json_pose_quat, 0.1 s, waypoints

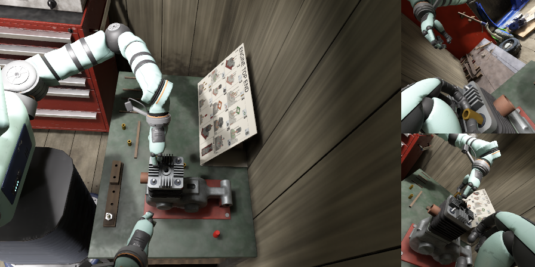R 474 -184 1082, 8 20 -98, 36 91 21, 14, tips 14 20 91, 14 58 92, 6 36 62. L 487 35 1044, 1 -4 -100, -14 99 -4, 6, tips 14 -26 90, 16 -52 92, 5 -38 53. Base. Camera 512 -331 1797, 12 51 -85, 99 -2 13
{"right": {"position": [0.474, -0.184, 1.082], "rotation": [0.019, 0.188, 0.976, 0.104], "gripper": 0.014, "thumb": [0.014, 0.020, 0.091], "index": [0.014, 0.058, 0.092], "middle": [0.006, 0.036, 0.062]}, "left": {"position": [0.487, 0.035, 1.044], "rotation": [0.002, -0.070, 0.997, -0.020], "gripper": 0.006, "thumb": [0.014, -0.026, 0.090], "index": [0.016, -0.052, 0.092], "middle": [0.005, -0.038, 0.053]}, "base": [0.000, 0.000, 0.000]}

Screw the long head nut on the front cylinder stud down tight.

{"right": {"position": [0.475, -0.184, 1.082], "rotation": [0.019, 0.190, 0.976, 0.102]}, "left": {"position": [0.487, 0.035, 1.043], "rotation": [0.010, -0.413, 0.911, -0.022], "gripper": 0.011, "thumb": [0.014, -0.023, 0.090], "index": [0.015, -0.057, 0.091], "middle": [0.005, -0.038, 0.057]}}
